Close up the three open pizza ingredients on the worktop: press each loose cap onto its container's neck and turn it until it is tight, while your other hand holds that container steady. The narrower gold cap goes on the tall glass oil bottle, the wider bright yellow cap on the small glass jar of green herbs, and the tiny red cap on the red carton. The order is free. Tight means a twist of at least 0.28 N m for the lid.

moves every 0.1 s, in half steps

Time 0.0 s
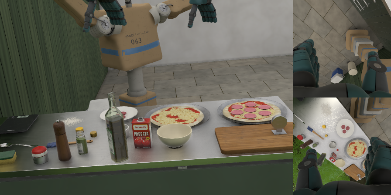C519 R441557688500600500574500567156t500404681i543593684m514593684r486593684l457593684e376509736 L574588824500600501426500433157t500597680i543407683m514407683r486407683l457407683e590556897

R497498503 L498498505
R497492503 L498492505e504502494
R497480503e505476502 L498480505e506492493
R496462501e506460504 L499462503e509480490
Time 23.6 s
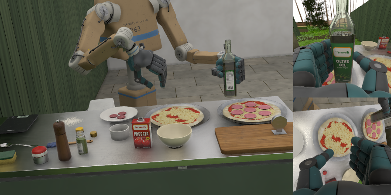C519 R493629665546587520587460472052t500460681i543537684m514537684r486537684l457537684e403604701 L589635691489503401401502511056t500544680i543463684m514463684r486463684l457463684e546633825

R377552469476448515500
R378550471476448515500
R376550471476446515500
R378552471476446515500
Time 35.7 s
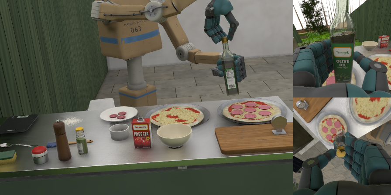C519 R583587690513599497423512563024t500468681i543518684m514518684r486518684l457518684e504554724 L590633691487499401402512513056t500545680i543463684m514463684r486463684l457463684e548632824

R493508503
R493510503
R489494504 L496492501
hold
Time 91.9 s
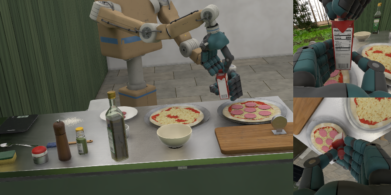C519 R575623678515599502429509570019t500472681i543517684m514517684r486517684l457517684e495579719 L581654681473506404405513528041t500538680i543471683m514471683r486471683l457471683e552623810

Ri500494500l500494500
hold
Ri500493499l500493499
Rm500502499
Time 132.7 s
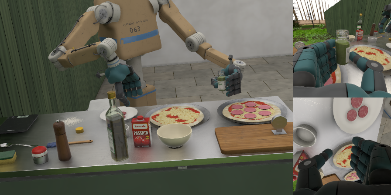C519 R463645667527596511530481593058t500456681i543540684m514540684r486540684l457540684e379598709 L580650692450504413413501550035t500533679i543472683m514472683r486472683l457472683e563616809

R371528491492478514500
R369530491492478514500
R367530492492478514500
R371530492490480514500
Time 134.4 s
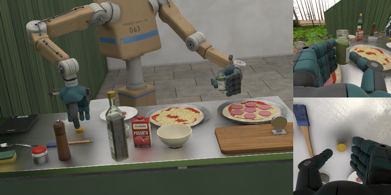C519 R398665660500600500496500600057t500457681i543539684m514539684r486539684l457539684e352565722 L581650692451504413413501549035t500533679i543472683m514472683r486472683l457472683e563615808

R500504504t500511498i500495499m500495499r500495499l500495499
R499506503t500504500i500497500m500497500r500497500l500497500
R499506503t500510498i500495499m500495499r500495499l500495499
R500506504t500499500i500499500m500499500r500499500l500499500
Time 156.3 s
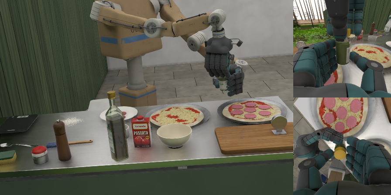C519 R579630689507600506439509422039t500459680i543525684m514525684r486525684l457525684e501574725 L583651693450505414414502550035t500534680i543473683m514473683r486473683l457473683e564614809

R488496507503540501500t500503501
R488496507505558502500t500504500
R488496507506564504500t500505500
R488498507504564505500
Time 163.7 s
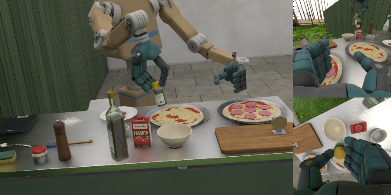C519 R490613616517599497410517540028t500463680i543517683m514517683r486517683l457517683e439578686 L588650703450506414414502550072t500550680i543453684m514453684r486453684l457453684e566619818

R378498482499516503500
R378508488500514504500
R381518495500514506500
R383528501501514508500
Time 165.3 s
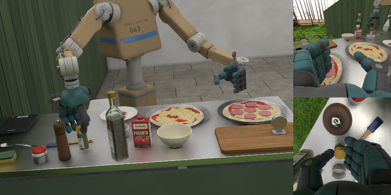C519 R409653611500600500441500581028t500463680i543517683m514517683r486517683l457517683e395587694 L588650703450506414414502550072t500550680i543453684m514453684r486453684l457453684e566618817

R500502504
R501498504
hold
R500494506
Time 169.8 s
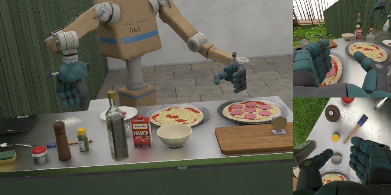C519 R410627619499600499441500581052t500459681i543537684m514537684r486537684l457537684e382576697 L588650703450506414414502550072t500550680i543453684m514453684r486453684l457453684e566618817

hold
hold
hold
hold
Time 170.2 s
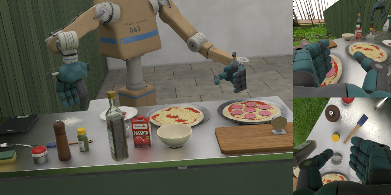C519 R410627619499600499441500581052t500459681i543537684m514537684r486537684l457537684e382576697 L588650703450506414414502550072t500550680i543453684m514453684r486453684l457453684e566618817

done
